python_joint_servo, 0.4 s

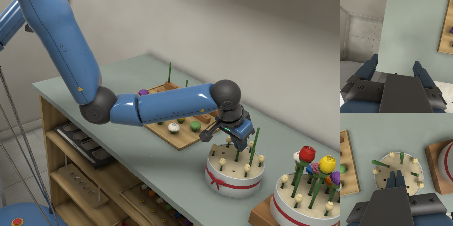R joints 49 18 91 20 -87 -40, 491 -570 129, 49 -4 -87, -10 -100 -1, 6. L joints 4 -12 141 0 -105 -6, 400 238 194, 41 3 -91, -2 -100 -4, 94. Torso joints 705. Base. Camera -297 -1005 739, 63 58 -52, 71 -70 8
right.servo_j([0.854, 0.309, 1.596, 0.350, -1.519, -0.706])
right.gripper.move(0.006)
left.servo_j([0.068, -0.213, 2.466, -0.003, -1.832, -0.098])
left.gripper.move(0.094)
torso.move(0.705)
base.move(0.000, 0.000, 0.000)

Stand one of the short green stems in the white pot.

right.servo_j([0.853, 0.310, 1.596, 0.350, -1.521, -0.705])
right.gripper.move(0.021)
